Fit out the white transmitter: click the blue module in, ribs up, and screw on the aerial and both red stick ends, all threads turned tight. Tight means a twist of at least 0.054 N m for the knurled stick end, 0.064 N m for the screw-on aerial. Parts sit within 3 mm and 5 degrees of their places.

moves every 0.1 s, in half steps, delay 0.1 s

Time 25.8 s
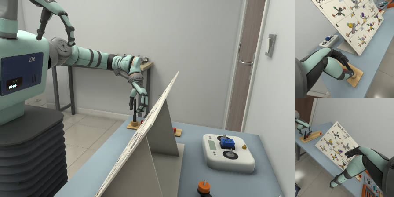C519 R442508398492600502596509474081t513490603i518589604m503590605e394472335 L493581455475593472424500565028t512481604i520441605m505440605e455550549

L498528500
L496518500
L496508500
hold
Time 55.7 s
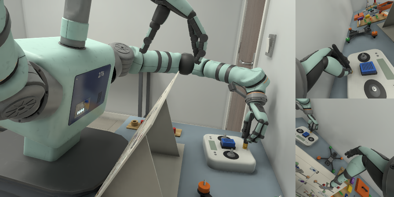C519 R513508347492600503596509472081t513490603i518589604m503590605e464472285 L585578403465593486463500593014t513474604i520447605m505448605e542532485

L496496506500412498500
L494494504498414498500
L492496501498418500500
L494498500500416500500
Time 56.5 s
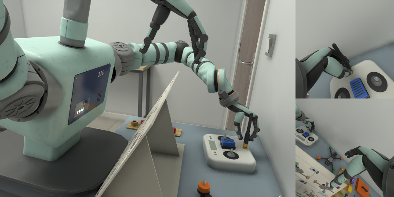C519 R513508347492600503596509472081t513490603i518589604m503590605e464472285 L584578403503593462401499489014t513474604i520448605m505448606e541523487

L496494498502446498500t500496500i500506500m500506500
L498496500502470498500t500498500m500506500
Lt501497499i499502499m500502499
L498498500502498500500t502491497i498503498m500503497
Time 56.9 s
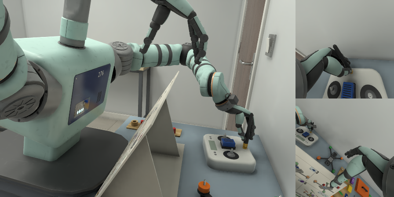C519 R513508347492600503596509472081t513490603i518589604m503590605e464472285 L584578403517592466410500456008t512473605i521452606m505452607e545524481

Lt502486495i498506497m500505496
hold
L500496500500504500500t502487496i499507498m499507497
L500496500500524500500
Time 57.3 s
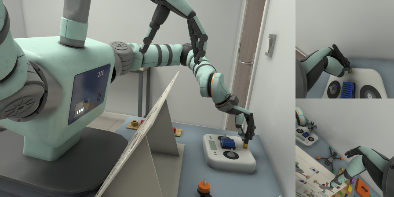C519 R513508347492600503596509472081t513490603i518589604m503590605e464472285 L584578403516593466410500457007t512471604i520452605m505451605e545524480

L500498502500548500500e479496541
L502500502500570500500t502488496m500506497
L502500502500586502500t502487496m500507497
L502500500500590502500
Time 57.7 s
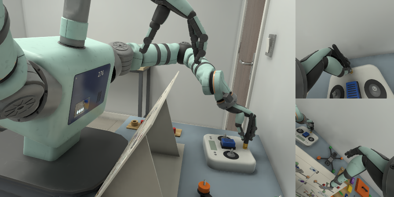C519 R513508347492600503596509472081t513490603i518589604m503590605e464472285 L584578403501593463400500496007t513471604i521452606m505451605e539523490

L500500500500586500500t501488496i498507497
L502500498500582500500
L504500498500582500500e511532487
L502498498498586500500
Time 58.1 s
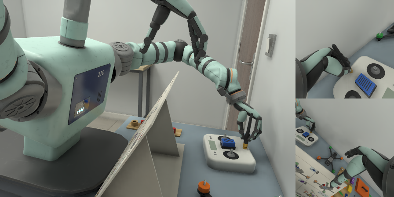C519 R513508347492600503596509472081t513490603i518589604m503590605e464472285 L585578403478593471418499557007t513470604i521451605m505451605e538524492

L500498496498590500500
L500498494498588500500
L498498496498574502500
L496498498498550502500t500493498i499504499m500504498
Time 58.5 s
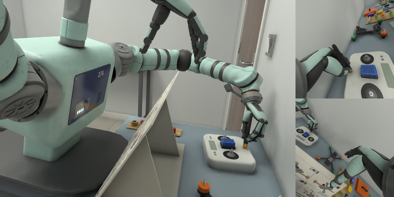C519 R513508347492600503596509472081t513490603i518589604m503590605e464472285 L585578403464593490475500597007t513470604i521451605m505451606e544533480

L496498498500522500500t500499500i500501500m500501500
L496498500502500500500t500501500i500499500m500499500
L496498502500490500500t500501500i500498500m500498500
L496498502500480500500t500502500i500498500m500497500
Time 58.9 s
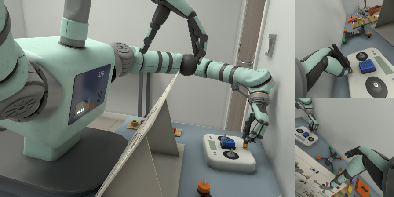C519 R513508347492600503596509472081t513490603i518589604m503590605e464472285 L585578403463593493482500598009t513472604i521450606m505450606e545534479

L496496502500466500500t500503500i500497500m500497500
L496496504500448500500t500505500i500495500m500493500
L496498504502424498500m500495500
L496498506502412498500i499497500
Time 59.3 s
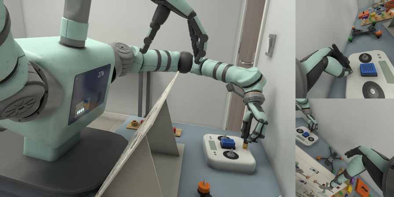C519 R513508347492600503596509472081t513490603i518589604m503590605e464472285 L585578403467593482451499587018t513476604i521446606m505445605e540529488

L494494504498414500500
L492494501498418500500
L492496499500416500500
L496496500500412498500t500497500i500503500m501503500
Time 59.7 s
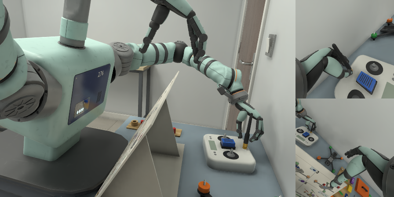C519 R513508347492600503596509472081t513490603i518589604m503590605e464472285 L584578403487593466406498533021t513477604i520444606m505443606e537522493

L498496500498408498500t500495500i500506500m501506500
L496494500498408498500t500495500i500506500e534506446
L496494498500422498500t500495500i500507500m500506500
L496496498502442498500t500496500i500501499m500506499
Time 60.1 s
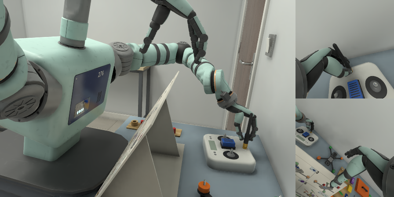C519 R513508347492600503596509472081t513490603i518589604m503590605e464472285 L584578403509592463403499475012t513473604i520449606m506449606e543523484

L498496500502468498500t500496500m500504499
Lt501496499i499505499
L498498500502498500500t502491497i499507499m499504498
Lt502490496i499507498
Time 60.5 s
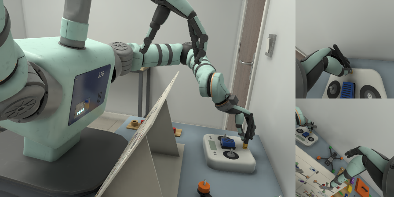C519 R513508347492600503596509472081t513490603i518589604m503590605e464472285 L584578403517592466410500456008t512472605i520451606m506451606e545523480

L500498500500502500500t502489496i499508497m499506497
L500498502500520500500
L502498502500544500500i499507498
L502498502500570502500t502488496
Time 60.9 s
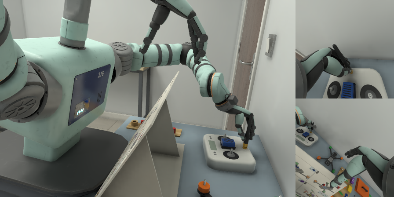C519 R513508347492600503596509472081t513490603i518589604m503590605e464472285 L584578403511593464404500472007t512471604i521452605m505452605e543523485

L502500502502586502500t502487496i498507498m500506498
L502500500500590500500t502486495i498508497m500507497
L502500500500586500500i498509497
L502500498500582500500
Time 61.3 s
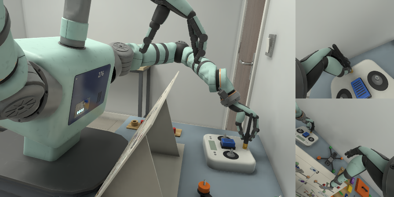C519 R513508347492600503596509472081t513490603i518589604m503590605e464472285 L584578403489593465404499528006t513470604i521451606m505451606e537522493

L504500498500582500500t502487496e509524489
L504498496498584500500
L502498496498590502500
L498498496498588502500
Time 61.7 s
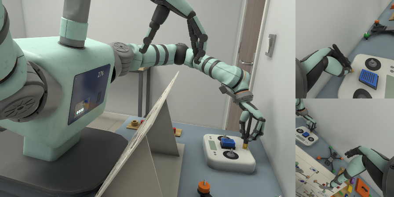C519 R513508347492600503596509472081t513490603i518589604m503590605e464472285 L585578403468593481447499585006t513470604i522451606m506451605e541529487

L498498496498576500500
L496498496498554500500t501492498i498506498m500505498
L494498498500524500500t500499500i500501500m500501500
L494498500502502500500t500501500i500499500m500499500
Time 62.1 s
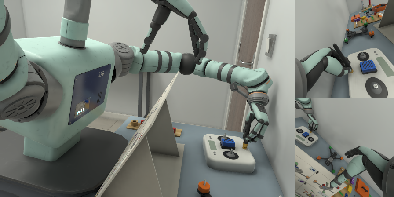C519 R513508347492600503596509472081t513490603i518589604m503590605e464472285 L585578403463593493484501599007t513471604i522451606m506451605e545534478

L496498502502492500500t500501500i500498500m500498500
L496498502500482500500t500502500i500498500m500497500
L496498502500466500500t500503500i500497500m500497500
L496496504500448500500t500506500i499493500m500493500
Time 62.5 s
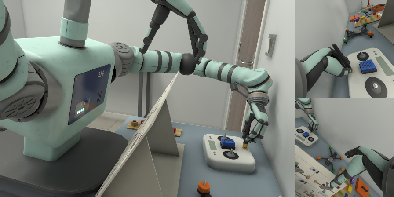C519 R513508347492600503596509472081t513490603i518589604m503590605e464472285 L585578403465593489470500595012t512473605i522449606m506448606e544533482

L496496506500426500500t500504500i499494499m500495500
L496498506500414500500i499497499
L494496504500414500500
L492494501500416500500i499500500
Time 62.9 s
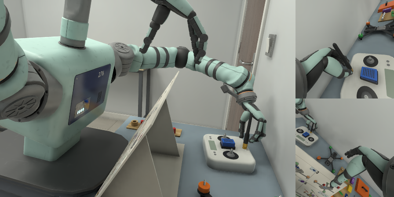C519 R513508347492600503596509472081t513490603i518589604m503590605e464472285 L585578404474593473426499567021t512477605i521444605m506443606e538524492

L492496499500416500500
L494496500500414498500t500497500i499502500m500503500
L498494500498410498500t500494500i500505500m500506500
L498494500498406498500i500505500
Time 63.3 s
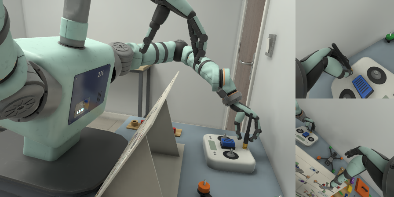C519 R513508347492600503596509472081t513490603i518589604m503590605e464472285 L584578404495593463401499510019t512476605i520444605m506445606e539523490

L496494498500420498500t500495500i500505500m500506500e534504442
L496496496502440498500i500505500m500506500
L498496498502466498500t501500500i500505500m500506500
Lm500501500
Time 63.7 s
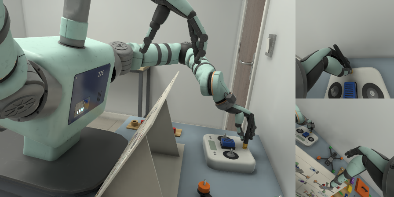C519 R513508347492600503596509472081t513490603i518589604m503590605e464472285 L584578403516592465409500459009t511472605i520450606m506451606e544523481

L498498500502496500500t502492498i499502499m500503498
L498498500t502486496i499503498m499505497
hold
Li499504498
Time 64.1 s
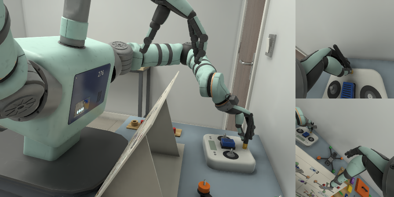C519 R513508347492600503596509472081t513490603i518589604m503590605e464472285 L584578403517593466410500456007t511472605i520451605m505452606e545523480

hold
Lt503489497
L500500502
hold
Lt503487496m500506497
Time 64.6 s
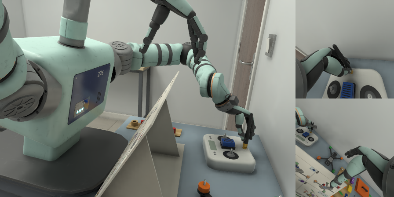C519 R513508347492600503596509472081t513490603i518589604m503590605e464472285 L584578403517593467410500456007t511472605i520451605m505452606e545523480

Lt503486495i499505499
Lt503484495m500507497
L500498500500510500500i499506498
L502500500500532500500t502485495
L502500500500554502500
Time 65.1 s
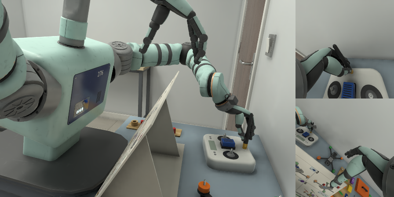C519 R513508347492600503596509472081t513490603i518589604m503590605e464472285 L584578403513593465406500466007t512472605i520452605m506452606e543523483

L502500500500576502500
L502502500500590500500e471490548
L502502500500590500500
L502502498498584500500
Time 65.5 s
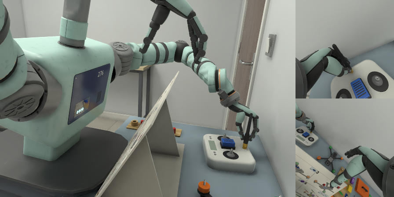C519 R513508347492600503596509472081t513490603i518589604m503590605e464472285 L584578403489593465404499527007t512470604i520451605m506451606e538521492

L502500498498580500500m499509496
L504500496500580500500e511540487
L502500496500584500500
L500500494498592500500
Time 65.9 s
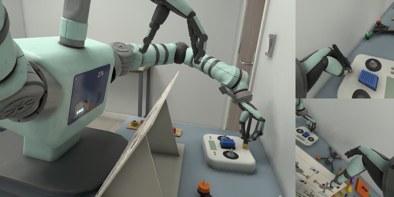C519 R513508347492600503596508472081t513490603i518589604m503590605e464472285 L585578403471593478437499577007t512470604i520451605m505451606e540527489

L498500494496586500500
L498500496498570500500t501487496
L496498498500544500500t500494498i499503499m500504498
Lt500501500i499500500m500499500
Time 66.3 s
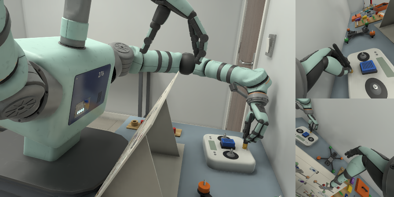C519 R513508347492600503596509472081t513490603i518589604m503590605e464472285 L585578403463593493483500598007t512470604i520450605m505451606e545534478

L496500500500498500500i500499500
L496500502500490500500t500501500i500498500m500498500
L496498502500478500500t500502500i500498500m500497500
L496498502500464500500t500504500i500497500m500496500
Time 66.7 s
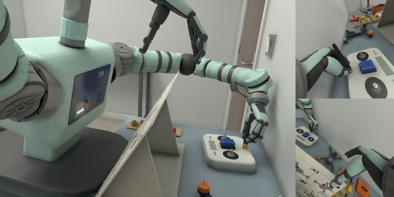C519 R513508347492600503596509472081t513490603i518589604m503590605e464472285 L585578403464593491475500597011t512473605i520448605m505449606e544533480

L496496504500442500500t501505500i500495500m500492500
L496496506502420500500i500496500m500495500
L496496506500412498500i500498500m500498499
L494496504498414498500
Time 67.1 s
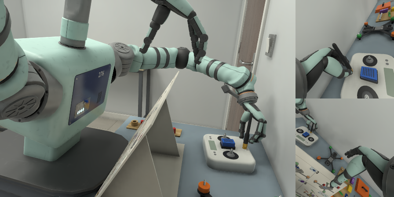C519 R513508347492600503596509472081t513490603i518589604m503590605e464472285 L585579403474593474428499570021t512477605i520444605m505443606e539526491

L492496499498418500500
L492496499500416500500
L496496500500412500500t500496500i500504500m500503500
L498494498498408498500t500494500i500505500m500505500e527506460
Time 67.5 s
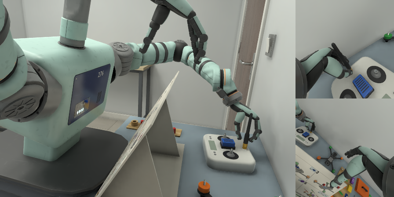C519 R513508347492600503596509472081t513490603i518589604m503590605e464472285 L584579403494593463401499513020t513477605i520445605m505444605e538522492

L496494498500410496500i500506500
L496494498500426498500t500495500i500506500m500505500
L496496498500448498500t500495500i500506500m500505500
L498496500502472498500t501500500i500501500m500505500
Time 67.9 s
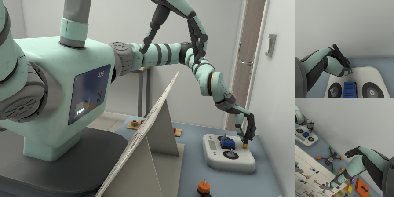C519 R513508347492600503596509472081t513490603i518589604m503590605e464472285 L584578403516592465409500458009t512472605i520451606m506450606e544523481

L500498502502490500500t501496499i500503499m500501499
Lt502490497i499505498m500502498
Lt502485495i499507497m499504497
L500496500502506500500t502488496i499505498m500503499
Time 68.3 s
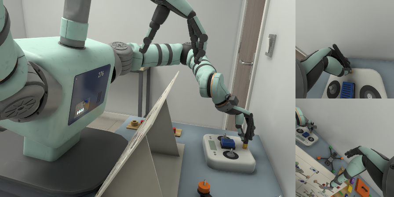C519 R513508347492600503596509472081t513490603i518589604m503590605e464472285 L584578403516593466410500457007t512471605i521452605m505451604e545523480

L502498502502526500500i498506498m500503499
L502498502500550500500t502487496m500504499
L504500504500572502500t502486495i498507498m500505498
L504500504500588502500e469490550
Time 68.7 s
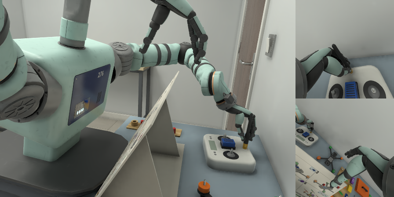C519 R513508347492600503596509472081t513490603i518589604m503590605e464472285 L584578403500593463400499498007t512471604i520451606m506451605e541523488

L504500502500590500500i499508497
L504500500498586500500m499506497
L504500500498582500500
L506498500498580498500e509534491
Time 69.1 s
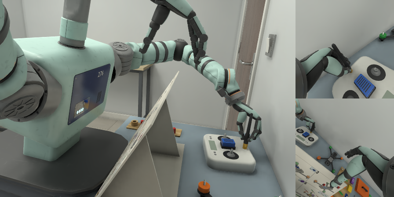C519 R513508347492600503596509472081t513490603i518589604m503590605e464472285 L585578403480593469415499552006t512470604i521451606m505450605e538521492

L504498498500582500500
L502498496498588500500
L500498496496586500500
L500498496498574500500
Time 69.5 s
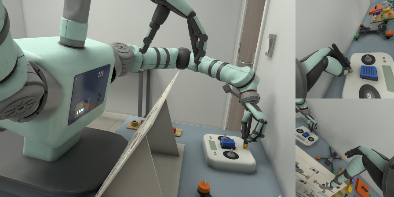C519 R513508347492600503596509472081t513490603i518589604m503590605e464472285 L585578403465593486462500593006t512470604i521451606m505450605e543531484

L498498498500552500500t501493498i498505498m500504498
Lt500499500i500501500m500501500
L498498500500500500500t500501500i500499500m500499500
L498498502500490500500t500502500i500499500m500498500
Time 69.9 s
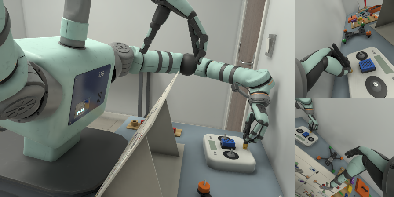C519 R513508347492600503596509472081t513490603i518589604m503590605e464472285 L585578403463593494483500599008t512471604i521450606m505450605e545534478

L496498502500482500500t500502500i500498500m500497500
L496496502500466500500t500503500i500498500m500497500
L498496504500446500500t500505500i500494499m500495500
L498496506500424498500t501504500i499495499m500497500
